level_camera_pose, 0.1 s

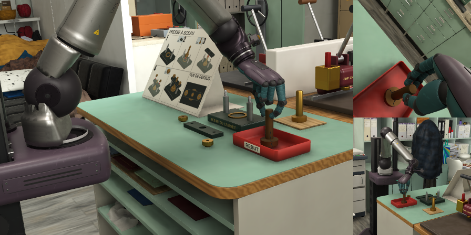R 209 288 1036, 1 100 -3, 75 -2 -66, 12, tips 15 33 124, 24 59 125, 6 60 125, -10 43 56, -22 42 51. Camera 382, -2 27 96, 100 7 0
R552572509501600497575498434012t500500500i500500500m500500500r500500500l500500500

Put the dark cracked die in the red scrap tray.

R552574509501600497575497434000t502519493i498490496m499491495
